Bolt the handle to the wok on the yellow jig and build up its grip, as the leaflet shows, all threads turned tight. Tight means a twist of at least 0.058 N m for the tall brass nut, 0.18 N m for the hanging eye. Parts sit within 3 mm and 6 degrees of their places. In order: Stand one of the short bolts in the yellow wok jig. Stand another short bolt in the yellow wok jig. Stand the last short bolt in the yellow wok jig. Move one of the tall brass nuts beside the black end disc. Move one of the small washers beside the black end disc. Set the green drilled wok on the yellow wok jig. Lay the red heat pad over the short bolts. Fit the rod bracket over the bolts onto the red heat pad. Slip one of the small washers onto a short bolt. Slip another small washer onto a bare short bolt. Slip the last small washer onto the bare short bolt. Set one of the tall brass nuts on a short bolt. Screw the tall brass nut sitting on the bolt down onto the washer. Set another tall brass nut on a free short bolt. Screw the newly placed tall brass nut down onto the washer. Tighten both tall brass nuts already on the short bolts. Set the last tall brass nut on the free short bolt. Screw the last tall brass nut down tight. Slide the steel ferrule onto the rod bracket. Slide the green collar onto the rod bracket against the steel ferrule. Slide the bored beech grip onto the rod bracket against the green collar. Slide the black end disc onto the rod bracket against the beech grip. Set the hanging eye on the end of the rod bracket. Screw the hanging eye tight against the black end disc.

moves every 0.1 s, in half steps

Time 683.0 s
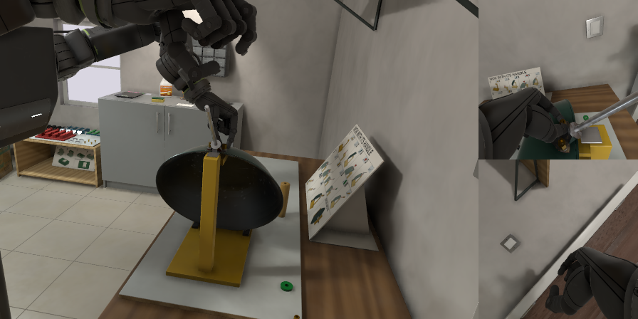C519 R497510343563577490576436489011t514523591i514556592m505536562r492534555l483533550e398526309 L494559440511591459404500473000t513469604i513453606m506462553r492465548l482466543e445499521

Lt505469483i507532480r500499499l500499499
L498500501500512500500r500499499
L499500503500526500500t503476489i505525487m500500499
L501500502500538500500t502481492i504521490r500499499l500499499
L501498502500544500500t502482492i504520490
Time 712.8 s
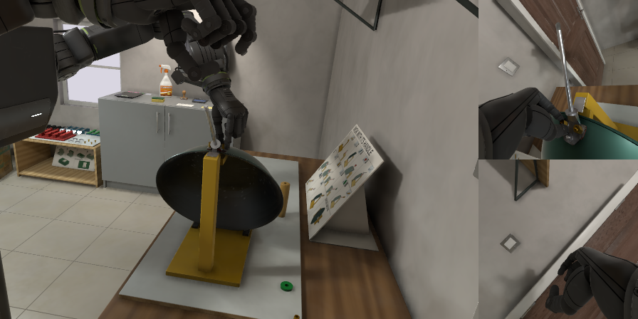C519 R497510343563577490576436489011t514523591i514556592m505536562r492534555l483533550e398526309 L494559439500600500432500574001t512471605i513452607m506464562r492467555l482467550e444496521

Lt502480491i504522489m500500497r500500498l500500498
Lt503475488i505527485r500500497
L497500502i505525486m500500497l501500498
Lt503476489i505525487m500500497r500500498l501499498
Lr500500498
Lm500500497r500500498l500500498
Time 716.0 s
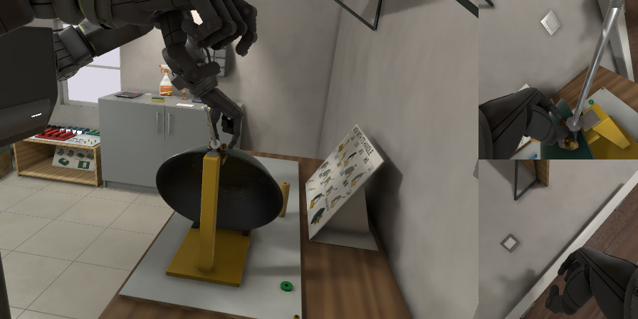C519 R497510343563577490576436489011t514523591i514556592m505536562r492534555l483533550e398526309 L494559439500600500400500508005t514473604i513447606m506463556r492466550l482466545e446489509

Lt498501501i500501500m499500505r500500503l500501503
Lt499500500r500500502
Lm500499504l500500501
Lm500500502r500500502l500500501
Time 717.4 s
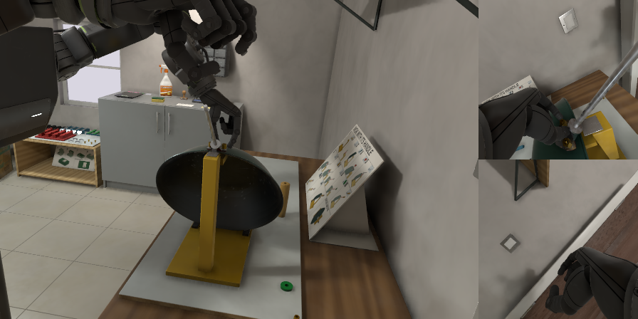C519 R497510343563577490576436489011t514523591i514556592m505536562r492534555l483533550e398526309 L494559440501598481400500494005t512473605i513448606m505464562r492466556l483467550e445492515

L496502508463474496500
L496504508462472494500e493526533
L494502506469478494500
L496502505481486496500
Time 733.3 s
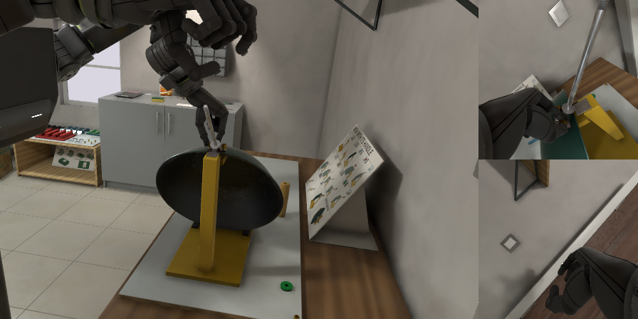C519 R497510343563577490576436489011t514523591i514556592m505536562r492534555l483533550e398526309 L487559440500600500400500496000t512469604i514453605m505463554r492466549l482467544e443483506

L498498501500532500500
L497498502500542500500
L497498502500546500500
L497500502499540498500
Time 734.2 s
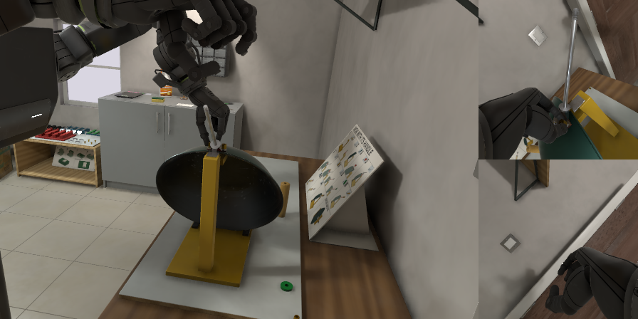C519 R497510343563577490576436489011t514523591i514556592m505536562r492534555l483533550e398526309 L487559440501600500404501528000t512469604i514453605m505462553r492465547l482466543e443489516

L498498501500498500500t501495498i500506498r500500501
L498496501500496500500t500501500i500499500r500501500
L497496502500488500500t500501500r500501500
L497498502500456500500t500502500i500499500
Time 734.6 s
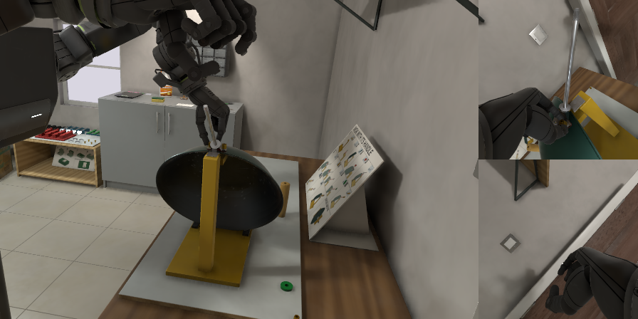C519 R497510343563577490576436489011t514523591i514556592m505536562r492534555l483533550e398526309 L487559440500600500403500526002t512471604i514450606m505462553r492465547l482465543e443488515

L497498502500420500500t500502500i500498500e517476431
L497498499500394500500e517464400
L497498499500386500500t500501500e501444372
L497498499500382500500e486436353
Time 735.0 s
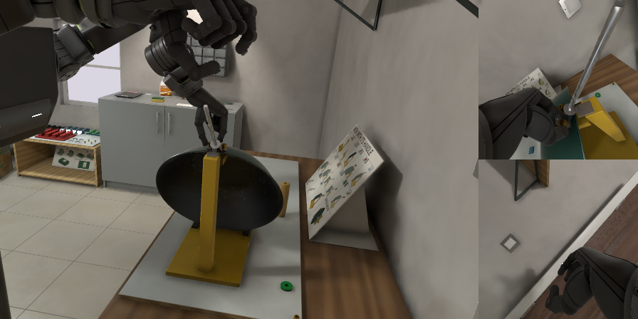C519 R497510343563577490576436489011t514523591i514556592m505536562r492534555l483533550e398526309 L487559440499600500403499474004t512473604i514449606m505462553r492465547l482465543e445483501

L497496502502386499500m500500502r500500501l500500501e483452362
L497496502502418499500
Lm500500503r500500503l500500502
Li499499500m500499503r500500503l500501503
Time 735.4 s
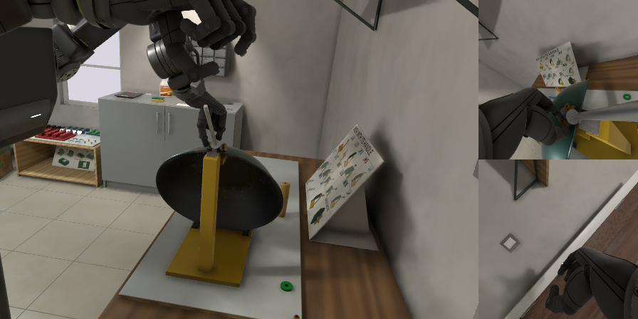C519 R497510343563577490576436489011t514523591i514556592m505536562r492534555l483533550e398526309 L487559440500600500429500430004t512473604i514448606m505463555r492466549l482466544e443477484

Lm500500502r500500503l500500502
Lm500500502r500500503l500500502
Lt501501501m500500502l500500501
Ll500500501
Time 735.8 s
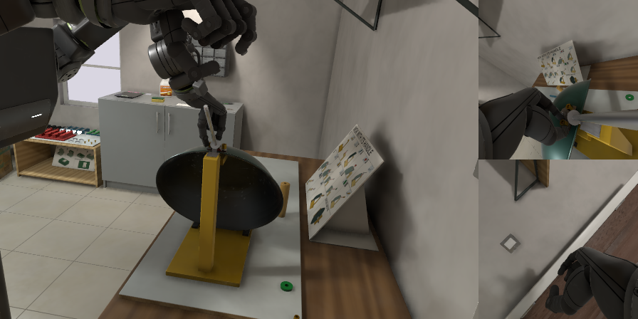C519 R497510343563577490576436489011t514523591i514556592m505536562r492534555l483533550e398526309 L487559440500600500430500429005t512473604i513448606m505462557r492466552l482466547e443477484

Lm500500502r500501503l501501503
hold
Lm500500502
hold
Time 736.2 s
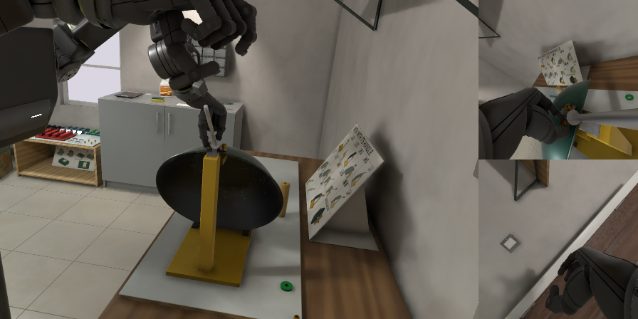C519 R497510343563577490576436489011t514523591i514556592m505536562r492534555l483533550e398526309 L487559440500600500430500429006t513474605i513448606m506462559r492467555l482467549e443477484

hold
L498500501500502500500t500494500i501506500m500501502l500500501
L498500501500504500500
L499502503t500494500i501506500
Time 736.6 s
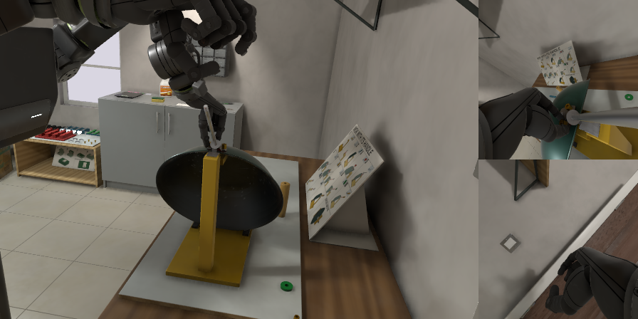C519 R497510343563577490576436489011t514523591i514556592m505536562r492534555l483533550e398526309 L487559440500600500429500430001t513471605i514450606m506463562r492467555l482467550e443477484

L499500503499504498500t500496498i500506498
Lt501487495i502514494m500500499r500499499l500500498
Lt502479491i503521490m500500497r500500497
L497500502500500500500t503476490i504522489
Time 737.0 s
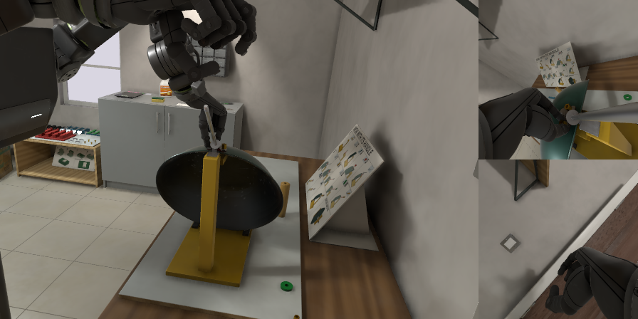C519 R497510343563577490576436489011t514523591i514556592m505536562r492534555l483533550e398526309 L487559440500600500428500431000t512470605i514453605m506463561r492466554l482467549e443477484

Lm500500497l501500498
Lm500500497r500500498
L498500501500502500500r500500498l501500498
L499498503500518500500
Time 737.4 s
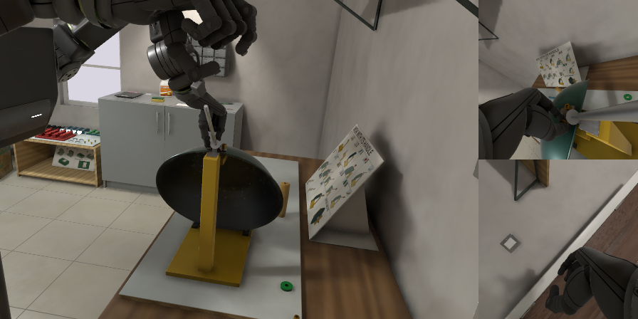C519 R497510343563577490576436489011t514523591i514556592m505536562r492534555l483533550e398526309 L487559440500600500428500431000t512469605i515453605m506463557r492467551l483467547e443477484

L498498504500534500500t504478490m500500497r500500498l500500498
L498498504500546500500
L498498504500552500500r500500498l500500498e494496538
L498498501500554500500m500499498r499499498
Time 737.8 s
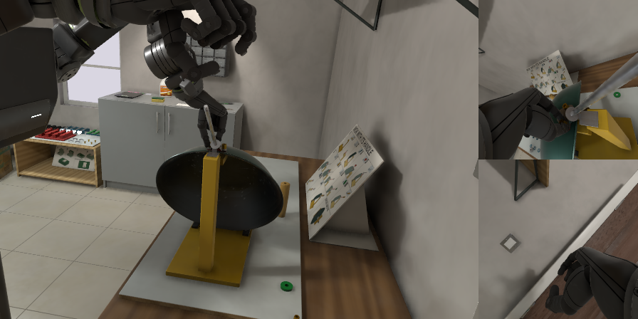C519 R497510343563577490576436489011t514523591i514556592m505536562r492534555l483533550e398526309 L487559440500600500414500449000t513469604i514453605m506463554r492467549l482467545e442476489

L498498501500552500500e499506549
L498500501500536500500
hold
Lr500499499l500499499
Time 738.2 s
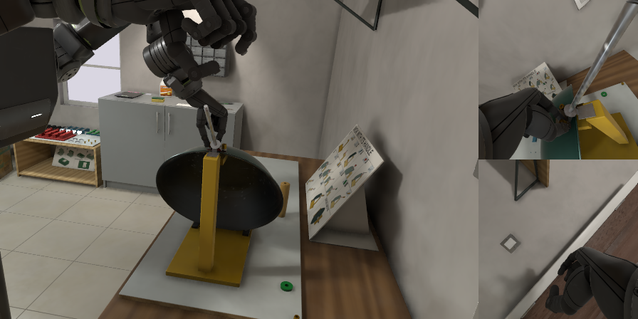C519 R497510343563577490576436489011t514523591i514556592m505536562r492534555l483533550e398526309 L487559440500600501405500470000t514469604i514452605m506462553r492466548l482467544e442477495

L498498501
hold
hold
Lt501488496i501511496
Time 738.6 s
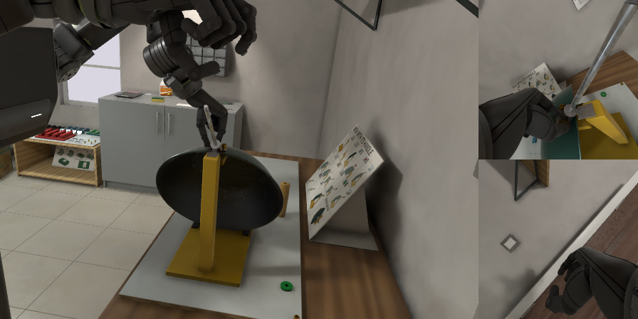C519 R497510343563577490576436489011t514523591i514556592m505536562r492534555l483533550e398526309 L487559440500600501404500471000t514469604i514452605m506462553r492465547l482466543e442477496

Lt500499500i500500501
Lt500501500i500499500
Lt500501500i500499500
Lt500502500i500499499
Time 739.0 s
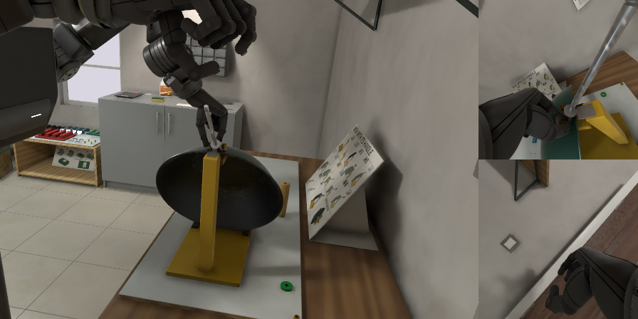C519 R497510343563577490576436489011t514523591i514556592m505536562r492534555l483533550e398526309 L487559440500600501404500471002t513471605i514450606m506462553r492465547l482466543e442477496

Lt500502499i500498499
Lt500503499i500497499
Lt500502500i500498500
Lm500501504r500501503l500500502
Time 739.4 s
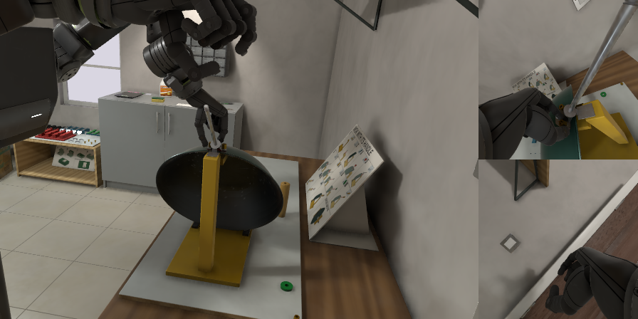C519 R497510343563577490576436489011t514523591i514556592m505536562r492534555l483533550e398526309 L487559440500600501404500471006t513474604i514448605m506462553r492465547l482466543e442477496

Li499500500m500500505l500501503
Lm500500505r500501506l500501505
Lm500500502
Lm500500502l501500503
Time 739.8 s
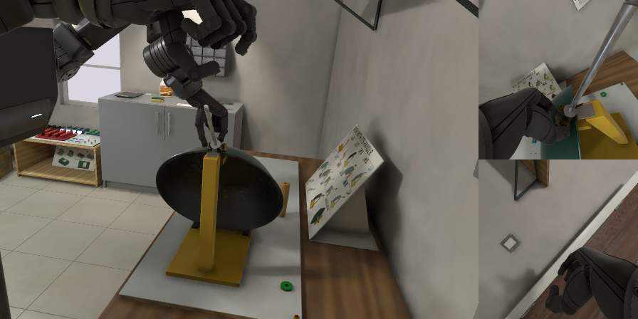C519 R497510343563577490576436489011t514523591i514556592m505536562r492534555l483533550e398526309 L487559440500600501404500471006t513474605i513448605m506463558r492467553l482467548e442477496

Lr500500502
Lm500500502l500500501
Lr500500502l500500501
Lm500500502
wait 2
L497500502497492499500t499494500i500504500m499501502
L498500504497484499500
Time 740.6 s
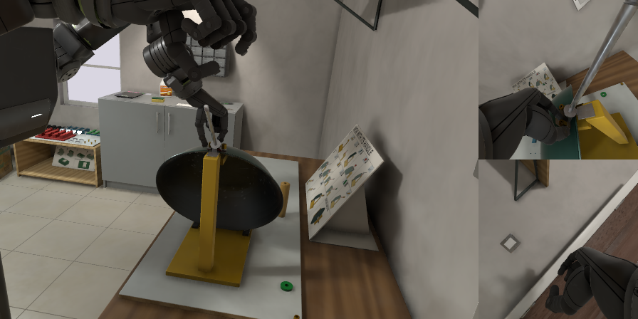C519 R497510343563577490576436489011t514523591i514556592m505536562r492534555l483533550e398526309 L487559440500600500405500470005t513473605i513448605m506463561r492467556l482467550e442477496

L498500504500484500500t500494500i501504500
Lt500498499i500501500
Lt501490496i501508497m500500499r500500499l500500499
Lt502481493i503517493m501500497r500500497l500500498
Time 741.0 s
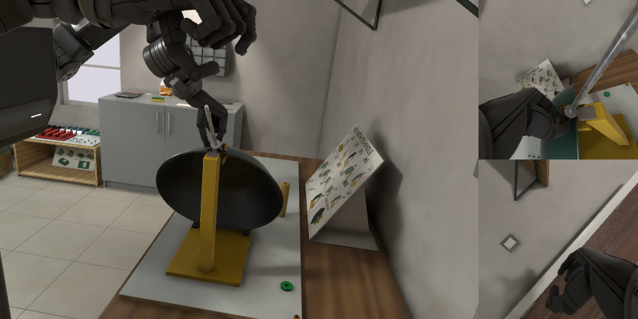C519 R497510343563577490576436489011t514523591i514556592m505536562r492534555l483533550e398526309 L487559440500600500407500463000t513469604i513452605m505464563r492466556l482467550e442477494

Lt503477490i504521490
L497498502500502500500m500500497l501500498
L497498502500514500500m500500497r500500498l501499498
L498498501500530500500r500500498
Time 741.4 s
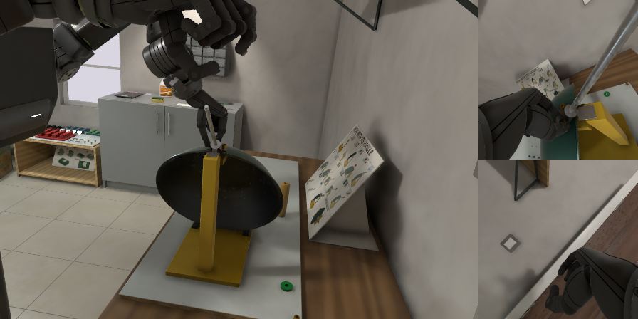C519 R497510343563577490576436489011t514523591i514556592m505536562r492534555l483533550e398526309 L487559440500600501406500465000t512468604i514453605m505464559r492467553l483467547e442477494

L497498502499540498500m500500497r500500498l500500498e504518545
L498498504497544499500r500500498l500500498e507530558
L498500504497546499500e512540564
L499500503500546500500m500500498r500500498l500500498e510544563
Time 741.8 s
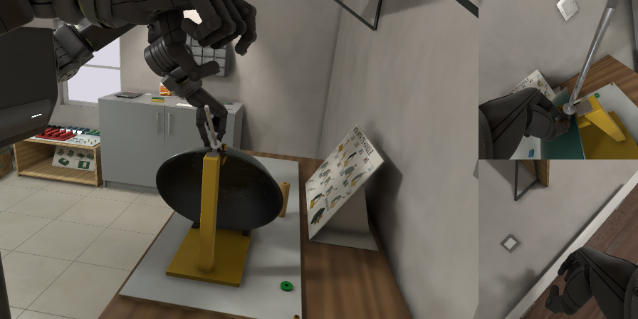C519 R497510343563577490576436489011t514523591i514556592m505536562r492534555l483533550e398526309 L487559440500600500401500489000t514468604i514452605m505464556r492467550l482466545e443481503

L498500501500546500500
L498500501500544500500
L498500501500544500500m500499498r500499499l500499499e501532545
L498498501500542500500e502538547
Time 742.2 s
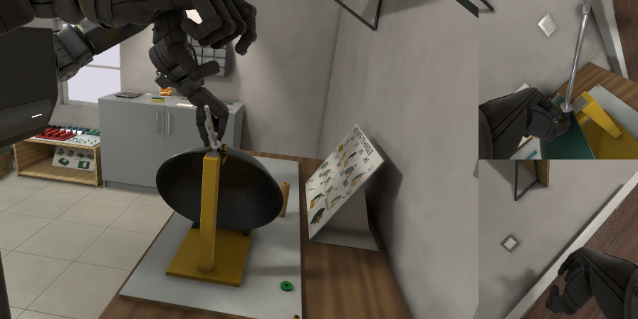C519 R497510343563577490576436489011t514523591i514556592m505536562r492534555l483533550e398526309 L487559440500600500401500515000t514468604i514452605m505463554r492466549l482466544e443486512

L498498501500530500500
hold
Lt500478490r499499499
hold
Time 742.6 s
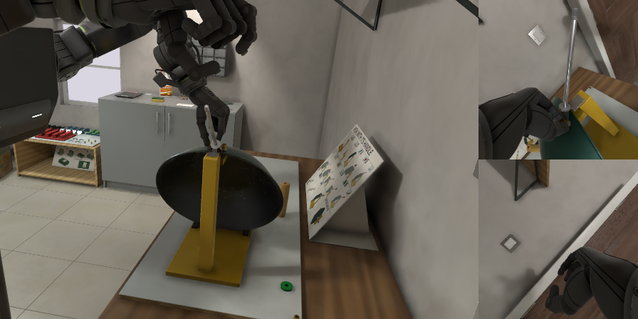C519 R497510343563577490576436489011t514523591i514556592m505536562r492534555l483533550e398526309 L487559440500600500404500528000t514468605i514452605m505462553r492466548l482465543e443490516

hold
hold
hold
hold
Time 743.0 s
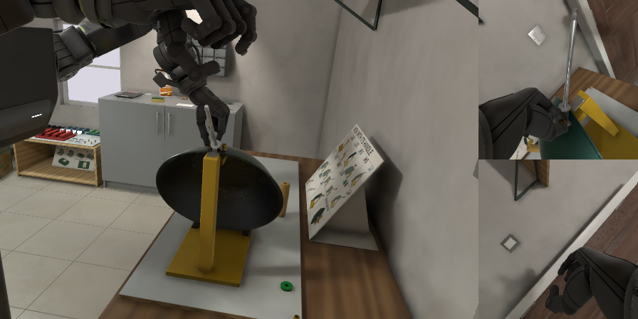C519 R497510343563577490576436489011t514523591i514556592m505536562r492534555l483533550e398526309 L487559440500600500404500528000t513468604i514452605m505462553r491465547l482465543e443490516

hold
Lt501484494i503516494r500499499
L498498501500498500500t500495499i501505499r500499500
L498498501500496500500t500501500i499500500r500501500
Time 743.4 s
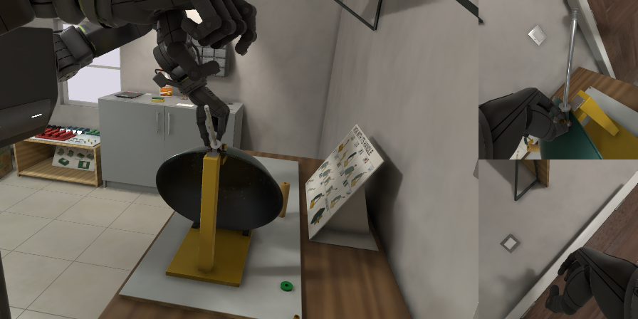C519 R497510343563577490576436489011t514523591i514556592m505536562r492534555l483533550e398526309 L487559441500600500404500528000t513469605i516451606m505463553r491464547l482465543e443490516

L498498501500488500500t500501500i498499500r500501500
L498498501500456500500t500502499i499498499
L497498502500422500500t500502499i499498499
L496498501500396500500i499497499e515458399
